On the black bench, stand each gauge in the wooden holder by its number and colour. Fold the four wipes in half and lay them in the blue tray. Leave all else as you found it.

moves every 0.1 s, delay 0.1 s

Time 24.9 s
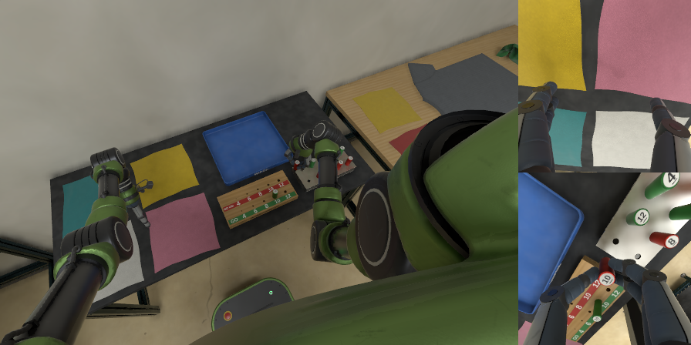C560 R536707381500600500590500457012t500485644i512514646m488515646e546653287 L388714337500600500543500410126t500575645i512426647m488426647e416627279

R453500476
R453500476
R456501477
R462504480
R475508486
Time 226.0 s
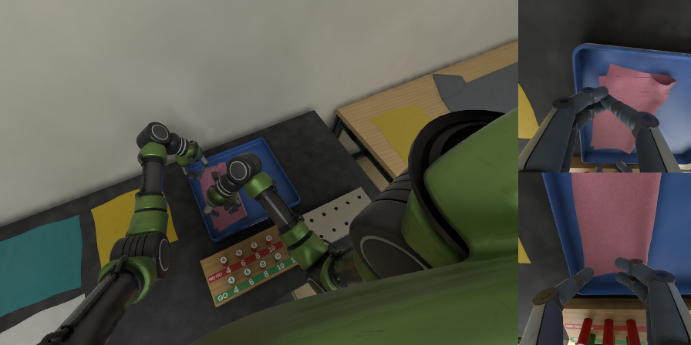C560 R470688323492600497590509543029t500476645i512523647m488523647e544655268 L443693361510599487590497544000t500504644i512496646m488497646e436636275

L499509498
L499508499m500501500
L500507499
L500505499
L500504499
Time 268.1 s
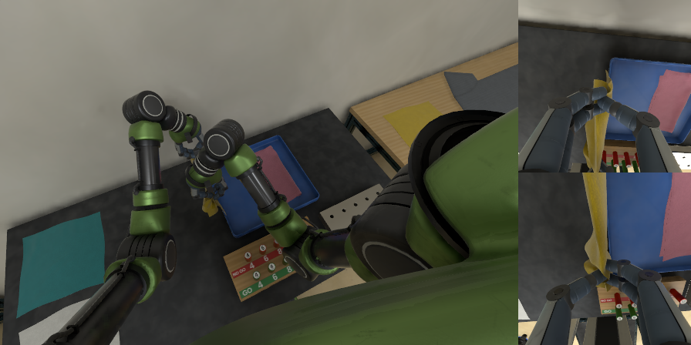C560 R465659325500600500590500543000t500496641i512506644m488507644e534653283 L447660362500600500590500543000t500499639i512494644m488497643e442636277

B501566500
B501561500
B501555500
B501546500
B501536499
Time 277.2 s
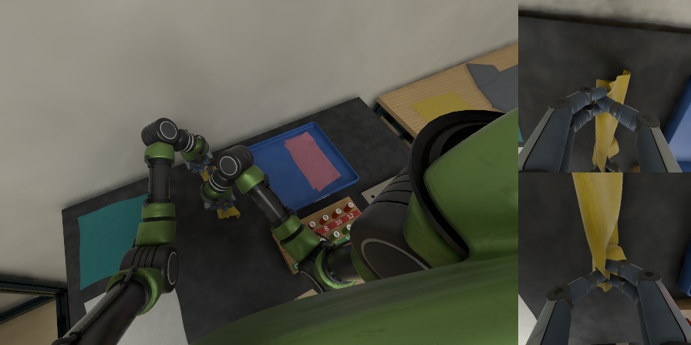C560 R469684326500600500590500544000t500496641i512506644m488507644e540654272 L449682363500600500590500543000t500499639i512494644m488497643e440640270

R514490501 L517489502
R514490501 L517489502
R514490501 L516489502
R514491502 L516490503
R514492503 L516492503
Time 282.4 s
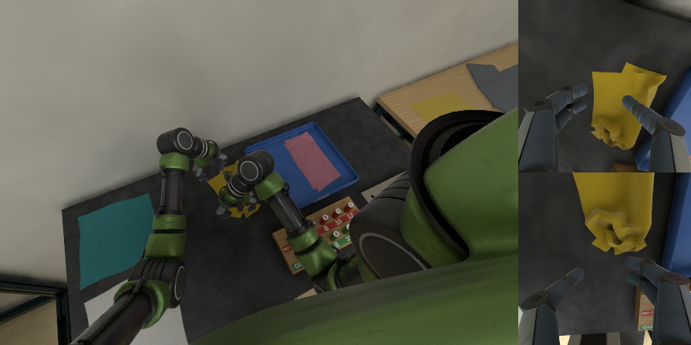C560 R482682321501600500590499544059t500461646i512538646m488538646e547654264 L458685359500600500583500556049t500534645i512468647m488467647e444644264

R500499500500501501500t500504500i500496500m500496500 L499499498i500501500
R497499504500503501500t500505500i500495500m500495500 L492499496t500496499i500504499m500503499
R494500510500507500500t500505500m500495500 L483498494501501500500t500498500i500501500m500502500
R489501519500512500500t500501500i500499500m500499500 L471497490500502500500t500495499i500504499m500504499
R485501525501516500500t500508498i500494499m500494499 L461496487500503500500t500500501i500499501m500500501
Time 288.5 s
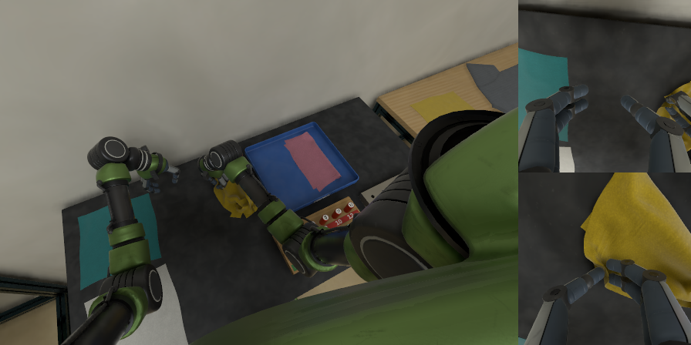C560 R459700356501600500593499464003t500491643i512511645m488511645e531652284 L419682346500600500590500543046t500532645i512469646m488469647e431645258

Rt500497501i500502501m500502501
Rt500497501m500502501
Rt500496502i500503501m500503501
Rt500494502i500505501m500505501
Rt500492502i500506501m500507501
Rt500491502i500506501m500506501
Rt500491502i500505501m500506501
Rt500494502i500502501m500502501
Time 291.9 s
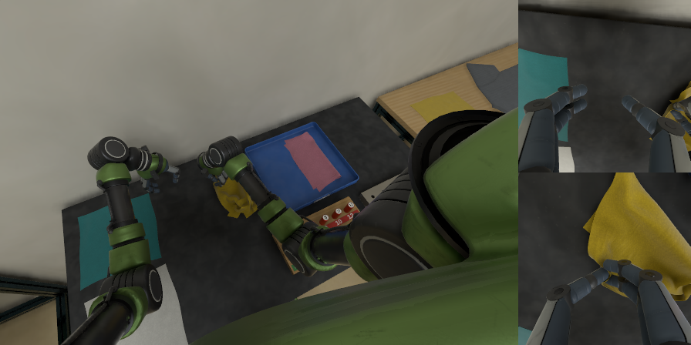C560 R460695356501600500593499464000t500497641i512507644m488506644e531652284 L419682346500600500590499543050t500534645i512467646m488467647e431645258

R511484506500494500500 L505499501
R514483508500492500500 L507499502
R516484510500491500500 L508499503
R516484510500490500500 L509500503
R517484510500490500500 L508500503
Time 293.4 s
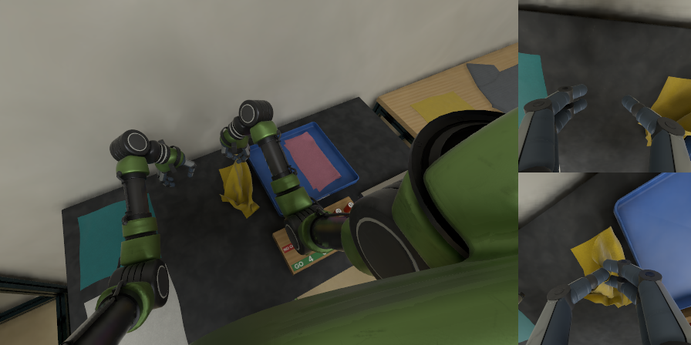C560 R481678370500600501600500507000t500498640i512506644m488505643e532650295 L432682352500600500590500543050t500534645i512467646m488467647e435644261

R522496516500485500500 L523499510
R523499515500486500500 L524500510
R523500514500487500500 L526500511
R523502514500488499500 L528500512
R523502514500489499500 L529500513
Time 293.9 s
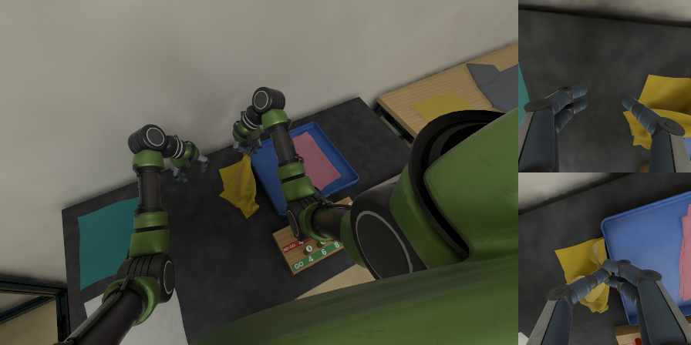C560 R490678377500600500596500528000t500498640i512506644m488505643e533647302 L442682357500600500590500543050t500534645i512467646m488467647e438643264

R523504513500490500500 L530502513
R522505512500491500500 L530502513
R520505511500492500500 L526501512
R516504508500493499500 L521501509
R510502505 L513500505
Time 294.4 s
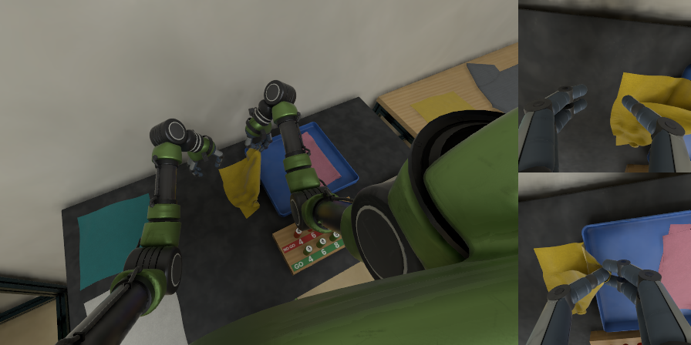C560 R500680383500600500591500541000t500498640i512506644m488505643e534645308 L454683363500600500590500543050t500534645i512467646m488467647e442641269

hold
hold
hold
hold
hold
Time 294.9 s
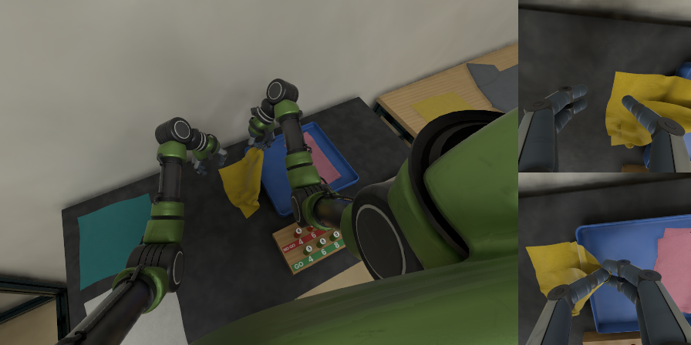C560 R502681384501600500590499543000t500498640i512506644m488505643e535644309 L457683364500600500590500543050t500534645i512467646m488467647e443640270

hold
L499499499
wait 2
R500501499 L503502499500503500500t500498500i500501500m500502500
R500504499 L507505501500507500500t500495499i500504499m500505499
R500507499 L513509503500513500500t500498500i500502500m500502500
R500509499 L517512505500518501500t500501500m500499500
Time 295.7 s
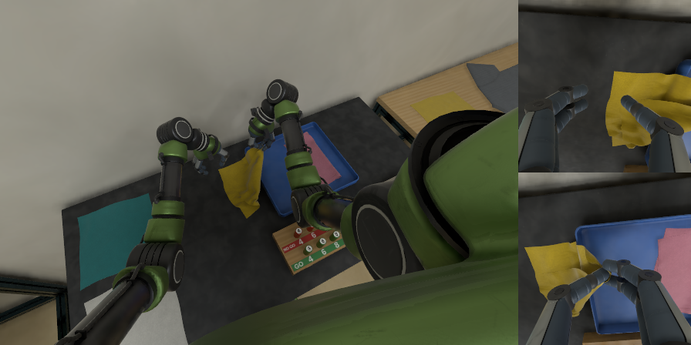C560 R502681384501600500590499543000t500498640i512506644m488505643e535644309 L458684364500600500592500539045t500531645i512469646m488470647e443639271

R501511499 L520514506500520501500m500498500
R501511499 L521515506500521501500i500499500
R501511499 L521515506500521500500
R500510499501500501500 L520515505500521500500
R500508499 L516515504500517500500
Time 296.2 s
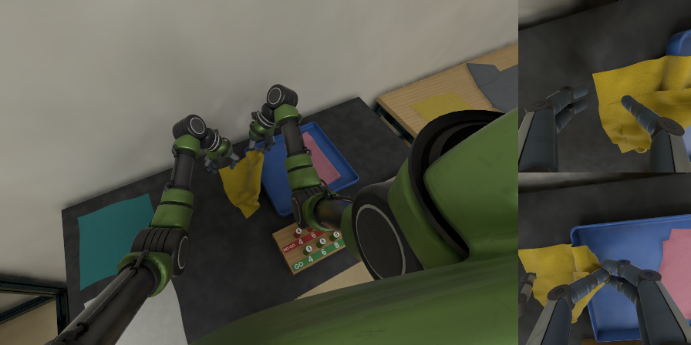C560 R502686384501600500590499543000t500498640i512506644m488505643e535645308 L467691367499600500599501510047t500533645i512469646m488468647e446634278

R500506499 L511515503500512500500
L506515501
L502515499
R499499498 L500512498
L499508499
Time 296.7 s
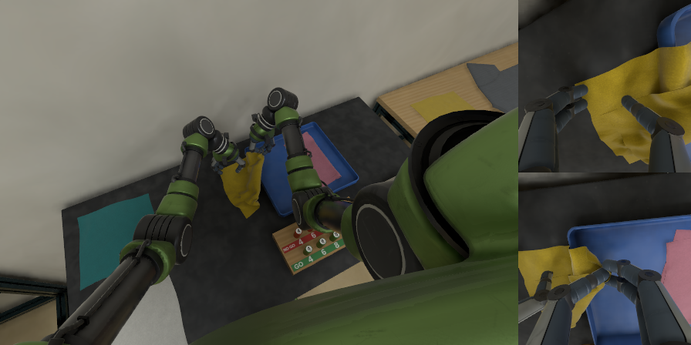C560 R502689384500600500590500543000t500498640i512506644m488505643e535645307 L471698369499600500600501496047t500533645i512468646m488468647e448629283

L499504499
L499503499
hold
hold
hold
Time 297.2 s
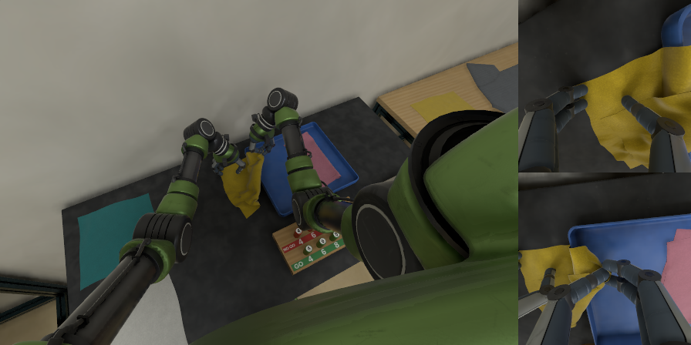C560 R502689384500600501590500543000t500498640i512506644m488505643e535645308 L470700369499600500600501496047t500533645i512468646m488468646e448629284

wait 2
Lt500496500i500503500m500503500
Lt500487497i500510498m500510498
Lt500478494i500517496m500517496
Lt500478493i500517496m500518496
L500500498t500489497i500510498m500512498
Lt500499502i500503501m500504501
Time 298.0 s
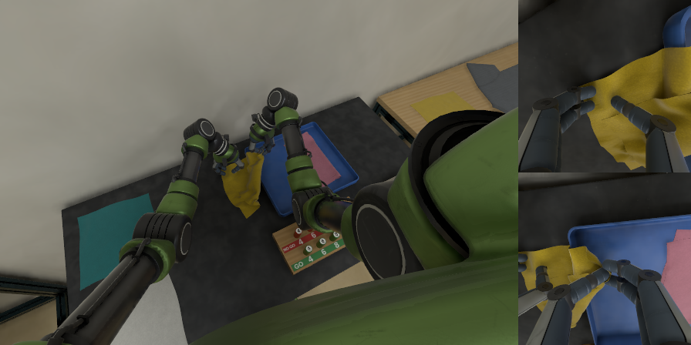C560 R502689384500600501590500543000t500498640i512506644m488505643e535645307 L470700369499600500600501496015t500514640i512483643m488482643e448629284

Lt500503503m500499501
Lt500508504i500494502m500494502
Lt500513504i500489503m500489503
Lt500514503i500488502m500488502
Lt500513503i500489502m500489502
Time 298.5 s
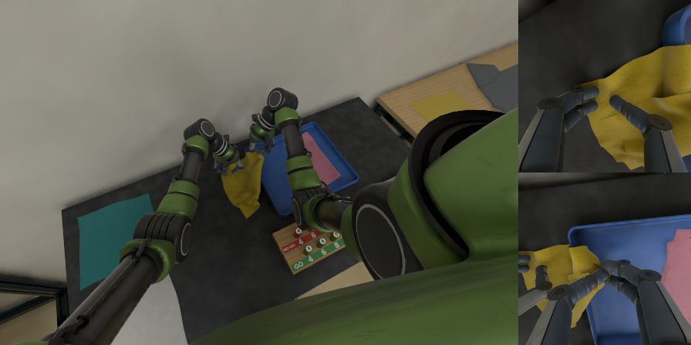C560 R502689384500600501590500543000t500498640i512506644m488505643e535645307 L470700369499600500600501496018t500517643i512482645m488482645e448629284

Lt500510502i500491502m500491502
Lt500509501i500493501m500493501
Lt500509501i500495501m500494501
Lt500499500i500501500m500501500
Lt500491498i500506499m500507499
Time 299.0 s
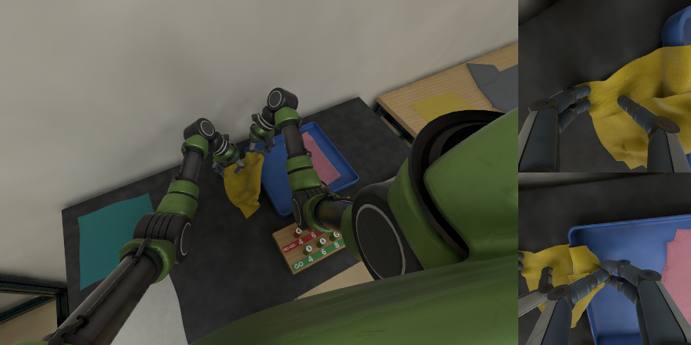C560 R502689384500600501590500543000t500498640i512506644m488505643e535645308 L470700369499600500600501497037t500527645i512473646m488473646e448629284

Lt500484495i500513497m500513497
Lt500480492i500516495m500517495
Lt500482493i500516495m500518495
Lt500491498i500509498m500510498
Lt500500502i500502501m500502501
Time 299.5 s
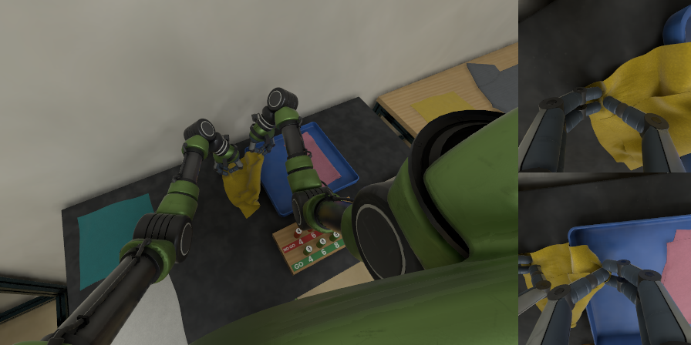C560 R502689384500600501590500543000t500498640i512506644m488505643e535645307 L471700369499600500600501496000t500505637i512490642m488490642e448629284

Lt500505505i500498503m500498503
hold
Lt500505503i500497502m500497502
Lt500507504i500495503m500495503
Lt500508503m500494503
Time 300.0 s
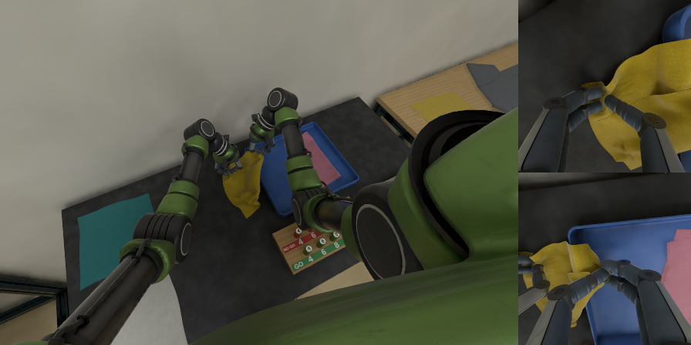C560 R502689384500600501590500543000t500498640i512506644m488505643e535645307 L470700369499600500600501497003t500509643i512489644m488490644e448629284

Lt500504502i500498502m500497502
Lt500497499i500502499m500502499
Lt500490496i500507497m500507497
Lt500487494i500509496m500509496
Lt500491497i500507498m500507498
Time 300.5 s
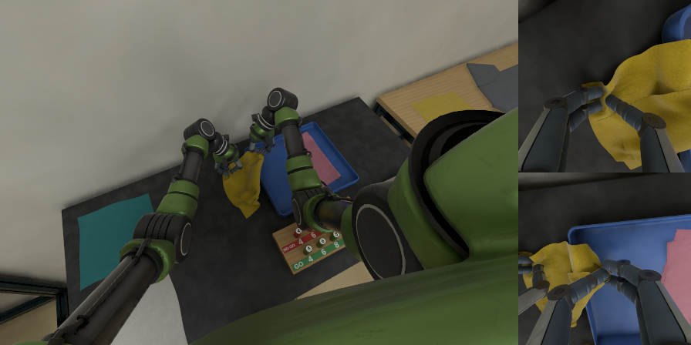C560 R502689384500600501590500543000t500498640i512506644m488505643e535645308 L470700369499600500600501497000t500507642i512491644m488491644e448629284

Lt500493497i500506498m500506498
Lt500488494i500510496m500510496
Li500510496
Lt500482489i500515493m500515493
Lt500481488i500516492m500517492
Lt500480488i500516492
hold
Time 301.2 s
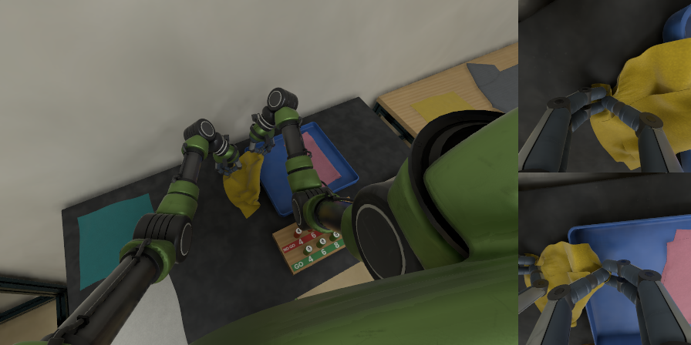C560 R502689384500600501590500543000t500498640i512506644m488505643e535645307 L470700369499600500600501497000t500504641i512494644m488494644e448629284

hold
Li500516492m500517491
hold
R500496499e499495503 L500496499e500495502
R500488499e499488503 L500489499e500487502
R500479499e499479503 L500480498e500479502
R499473498e499473503 L499474498e500473502
R499474498e499473502 L499474498e500472502
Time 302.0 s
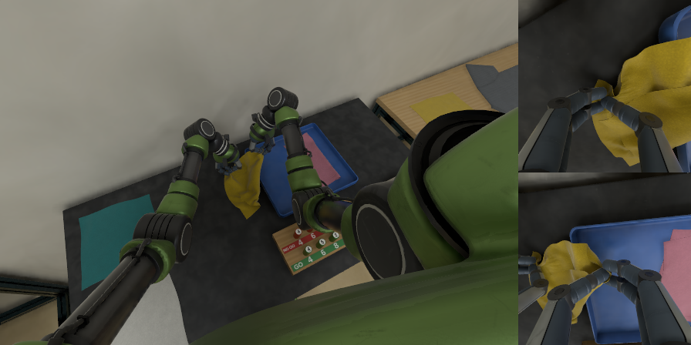C560 R502688384500600500590500543000t500498640i512506644m488505643e535645307 L471700369499600500600501497000t500504641i512494643m488493644e448629284

R499481498e499479502 L499481498e500478503
hold
R500497499
hold
hold
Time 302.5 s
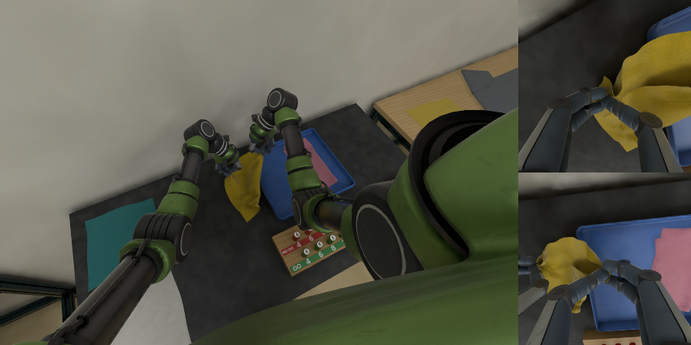C560 R502689384500600501590500543000t500498640i512506644m488505643e535645308 L470701369499600500600501497000t500504641i512494643m488493644e448629284

hold
hold
hold
R498497496 L497495496
R496495494 L495490494501499500500
R493491490501501500500 L491484490502497500500
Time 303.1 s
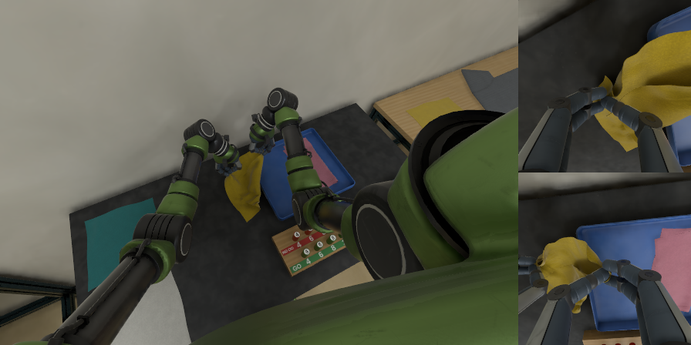C560 R502689384500600501590500543000t500498640i512506644m488505643e535645307 L470700369499600500600501496000t500503641i512494643m488493644e448629284

R490488487 L489479486502496500500
R489486484501501501500 L487476483502495501500
R488486484501501501500 L486475482501495501500
R489487484501502501500 L486476483501495501500
R490487485502502501500 L486476484501495500500
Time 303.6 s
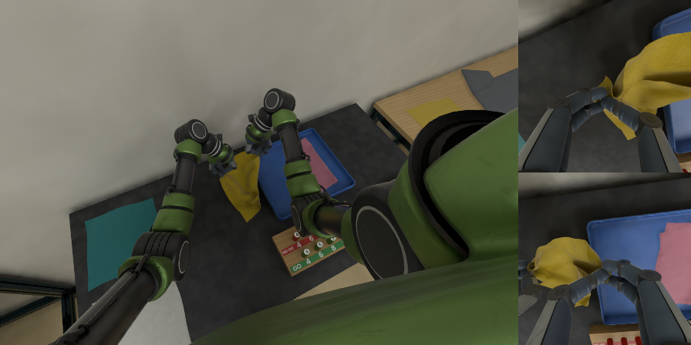C560 R498684379499600502591500542000t500498640i512506644m488505643e535647304 L466692364498600503600502502000t500503641i512494643m488493644e446637275

R490486484502502501500 L486476483501495500500
R490486483 L487476481502495500500
R490484480501502501500 L487476479502496501500
R490482477502502501500 L487475476502496501500
R490480474503502502500 L488475473502496501500
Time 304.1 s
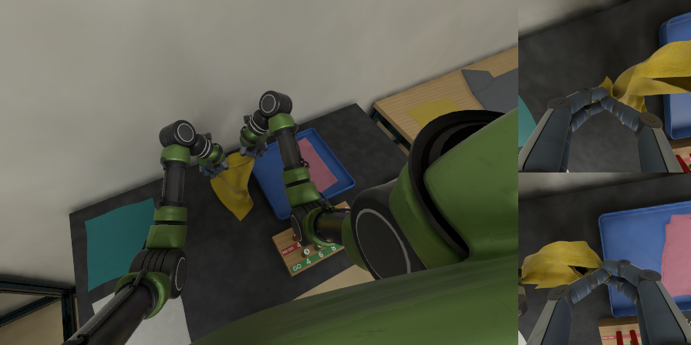C560 R494679373498600504592500540000t500498640i512506644m488504643e535649298 L460682356498600505600502509000t500503641i512494643m488493644e444642267

R490479472 L489476471503495501500
R490479470503501502500 L489476470503495501500
R490479469503502502500 L489476469503495501500
R491479469 L489476469503496501500
R491478470503502501500 L490476468503496501500
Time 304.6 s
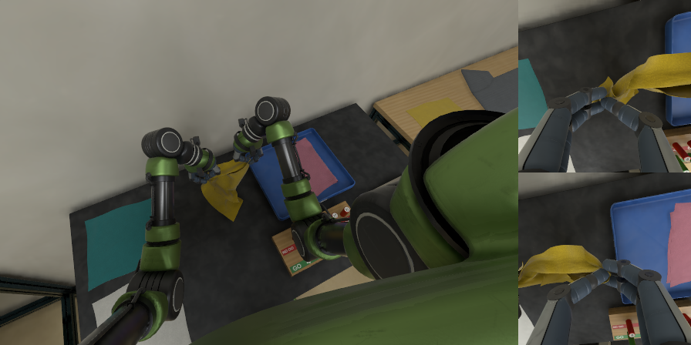C560 R490670362496600509593501537000t500498640i512506644m488504643e536652290 L455671345496599510599502516000t500503641i512494643m488494644e443647256

R492479469503502501500 L490477468503496501500
R492480468503502502500 L490478467502495501500m500517491
R493482467502501502500 L491480467503495501500
R494483466502501502500 L492482466503496501500
R494486466503501502500 L494485465503497502500
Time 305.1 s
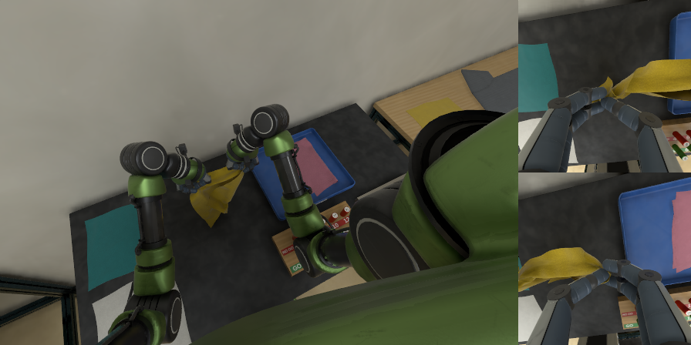C560 R486661349494599513594501535000t500498640i512506644m488504643e537653282 L451662332494599514597503523000t500503641i512494643m488494644e443651246

R495488465503502502500 L495487464503497502500
R496489464503502502500 L495489463503497501500
R497490463503501502500 L495490463503497501500
R497490464503501502500 L496491464503497501500
R497491465503501502500 L496491465503497501500
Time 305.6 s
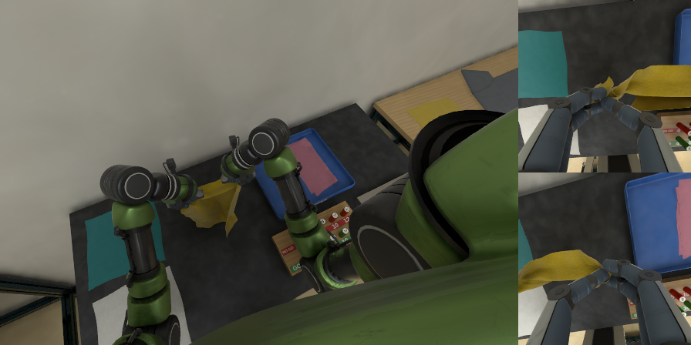C560 R484656334491598518595502533000t500498640i512506644m488504643e541654272 L448656317491598519596503527000t500503641i512494643m488494644e443654234

R497492470 L497492470502498501500
R498494476502501501500m500486493 L498494476502498501500
R499496486 L499497485
R500499493t500518489
hold
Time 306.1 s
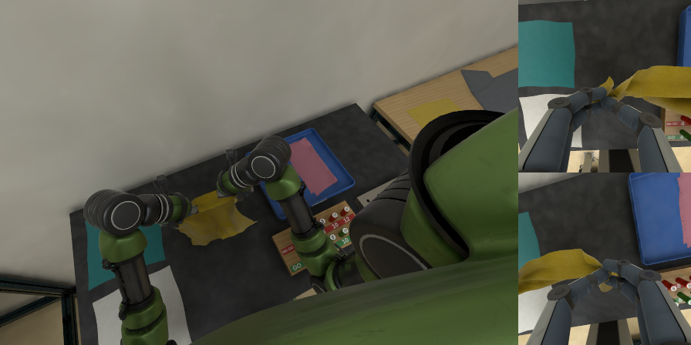C560 R482653323490597521595503531000t500498640i512506644m488504644e546655265 L447653306489597522595503531000t500503641i512495643m488494644e444655223

Rm500485492
hold
hold
hold
hold
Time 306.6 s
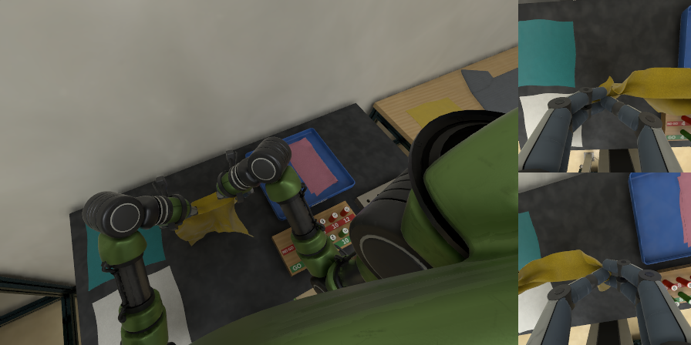C560 R483653323490597521595503531000t500498640i512506644m488504644e547655265 L447653305489597522595503531000t500503641i512495643m488494644e444655222

L501499499m500515492
Li500516492
hold
hold
hold
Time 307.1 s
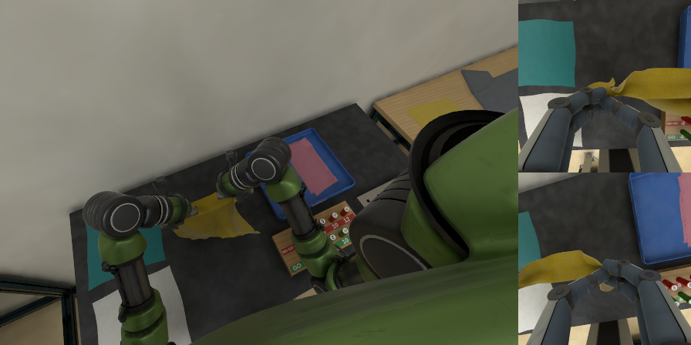C560 R482653323490597521595503531000t500498640i512506644m488504644e547655265 L447653305489597522595504531000t500502640i512494643m488498642e444655222

hold
hold
hold
hold
hold
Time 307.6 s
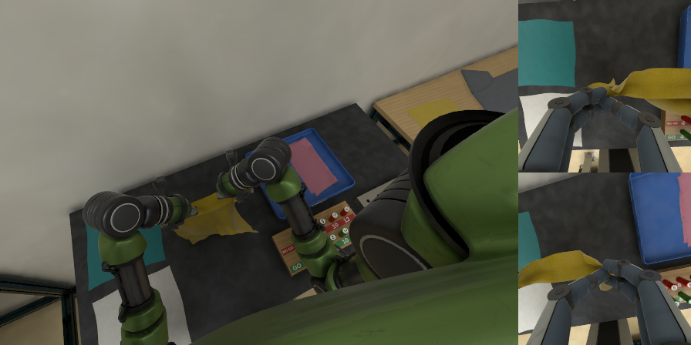C560 R483653323490597521595503531000t500498640i512506644m488504644e547655265 L447653305489597522595504531000t500502640i512494643m488498642e444655222

hold
hold
hold
hold
hold
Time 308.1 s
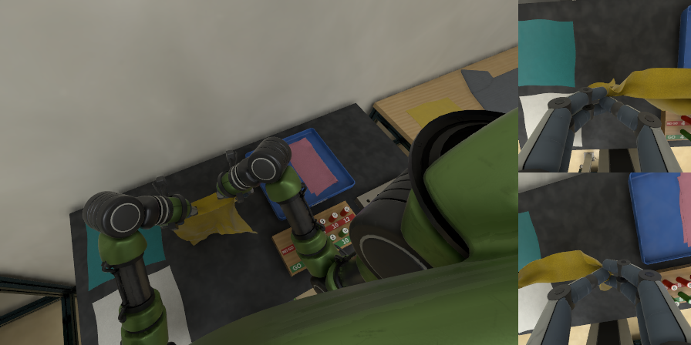C560 R483653323490597521595503531000t500498640i512506644m488504644e547655265 L447653305489597522595504531000t500502640i512494643m488498642e444655222

hold
hold
hold
hold
hold
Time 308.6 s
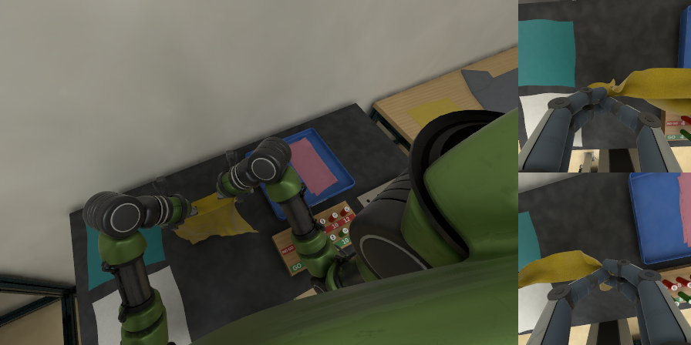C560 R483653323490597521595503531000t500498640i512506644m488504644e547655265 L447653305489597522595504531000t500501640i512494643m488498642e444655222

hold
hold
hold
hold
hold
R498502503 L499503503
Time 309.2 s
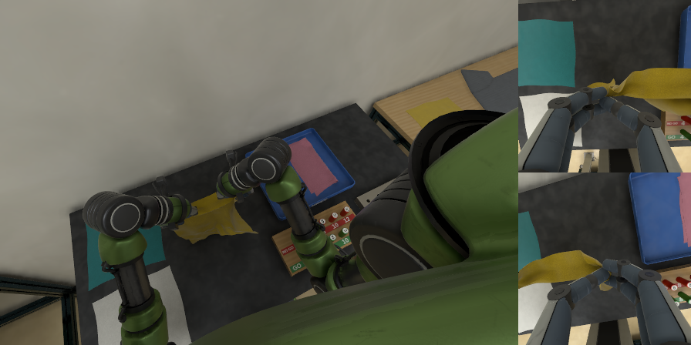C560 R483653323490597521595503531000t500498640i512506644m488504644e547655265 L447653305489597522595504531000t500501640i512494643m488498642e444655222

R496505507499500500500 L496506507499500499500
R493510514498500499500 L493511513498500499500
R491514519497500499500 L490513518497500499500
R490517521497500499500 L489516521497500499500
R490517522497500499500 L489516522497500498500
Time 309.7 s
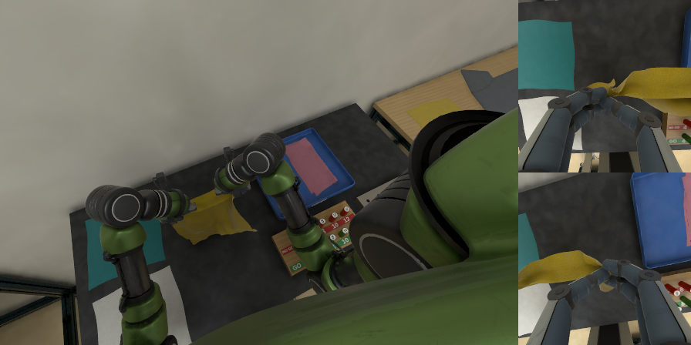C560 R480657328491598519595503531000t500498640i512506644m488504644e544655268 L444657310490598519595503531000t500501640i512494643m488498642e444655225

R490517521497500498500 L489517522497500498500
R490517521497500498500 L489517521497500498500
R490518521 L489518520497500499500
R490518521498500499500 L489518520498500499500
R491519520498500499500 L490519520498500499500
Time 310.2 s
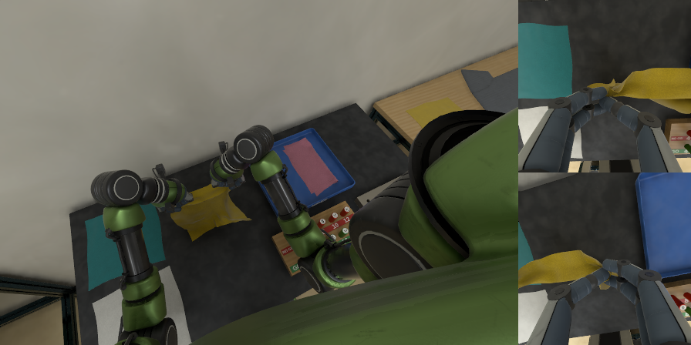C560 R476665337493599514595502531000t500498640i512506644m488504644e540654274 L439665320493599514595502531000t500501640i512494644m488498642e442654233

R491519520497500499500 L490519520498500499500
R491520519 L490520519498500499500
R491520519498500499500 L490520519498500499500
R491521518498500499500 L491521518498500499500
R491521519498500499500 L491521518498500499500
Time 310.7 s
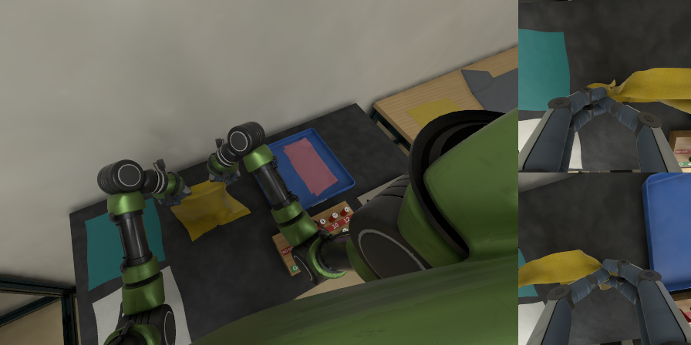C560 R472674346495599510595502531000t500498640i512506644m488504644e536654280 L435674328495599511595502531000t500501640i512494644m488498642e440653239

R491521518498500499500 L491521518498500499500
R491521519498500499500 L490520519498500499500
R491521518498500499500 L490520518498500499500
R492521518498500499500 L491521517498500499500
R492520516498500499500 L492520516498500499500
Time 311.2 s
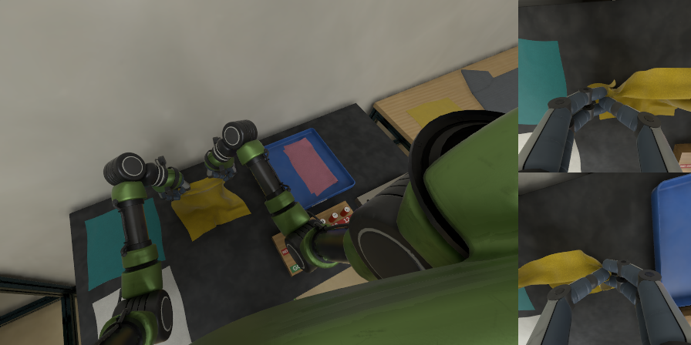C560 R468683354497600506595501531000t500498640i512506644m488504644e532652286 L431683336497600507595501530000t500501640i512494644m488498642e438651246

R493518515498500499500 L492519515498500499500
R493518514 L492517514
R494518514499500499500 L493518514498500499500
R494518514498500499500 L493518514
R494518514498500499500 L493518514498500499500
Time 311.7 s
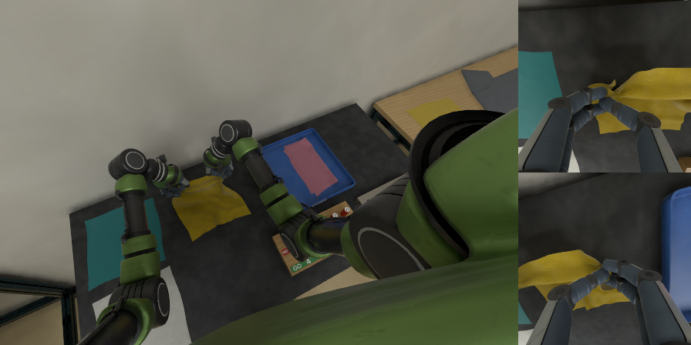C560 R465692361499600503595500531000t500498640i512506644m488504643e529650292 L428692343498600503595501530000t500501640i512494644m488498642e435648252

R494518513498500499500 L493518513498500499500
R494518513498500499500 L493518513498500499500
R494517512 L494517511
R495516511 L495516510
R496515509500500500500 L496515508500500500500
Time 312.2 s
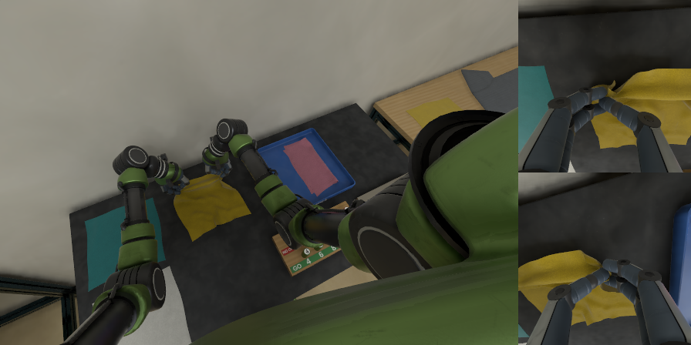C560 R462700367500600500595500531000t500498640i512506644m488504643e525647298 L425700349500600500595500530000t500501640i512494644m488498642e433645259

R497514507 L496514508
R497514506 L496513507
R497513506 L497513507
R497511506 L497510506
R498508504 L498508504
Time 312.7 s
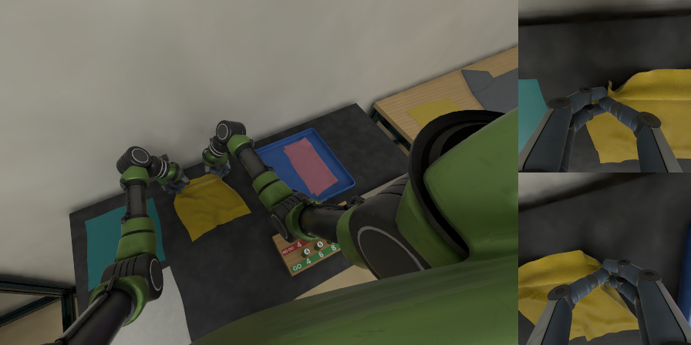C560 R460706370500600500595500531000t500498640i512506644m488504643e523645302 L423706353500600500595500530000t500501640i512494644m488498642e431642264

R499504502 L499504502
hold
hold
R500499499
hold
hold
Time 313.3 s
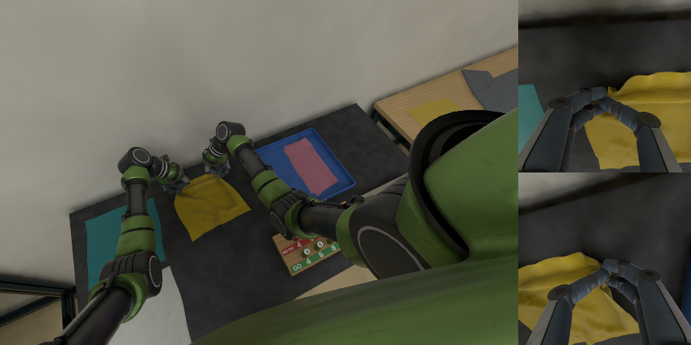C560 R460708371500600500595500531000t500498640i512506644m488504643e522645303 L422708353500600500595500530000t500501640i512494644m488498642e431642265

Rt500517490i500484492m500487493 Lt500485491i500515493m500512494
R500498499t500506496i500493496m500496497 L500498499t500496497i500506497m500503498
R501497499t500489503i500508501m500510502 L500497499t500513504i500491502m500488503
R501495499t500479505i500516502m500518503 L500495499t500522506i500483503m500480504
R501494499t500476506i500517503m500519503 L501494499t500524506i500482503
R500491499t500485503i500512502m500513502 L501491499t500515503i500488502
R500490499t500495501i500505501m500505501 L501490499t500505500i500495500
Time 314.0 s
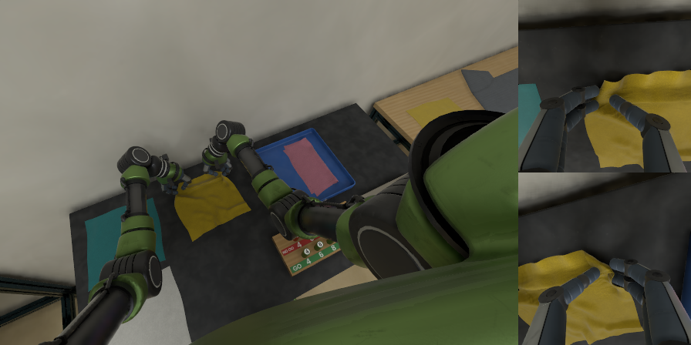C560 R460707371500600500595500531020t500481645i512519646m488518646e522645303 L422707353500600500595500530021t500519645i512481646m488482646e431642265

R500489499i500501500m500501500 L500489499i500499500
R501489498 L501488499
R501489496t500496500i500504500m500504500 L502488500t500504500i500496500m500495500
R502489490t500488500i500512500m500512500 L504490501500499500500t500512500i500488500m500487500
R502491482500499500500t500484500i500517500m500517500 L506491502t500517500i500484500m500483500
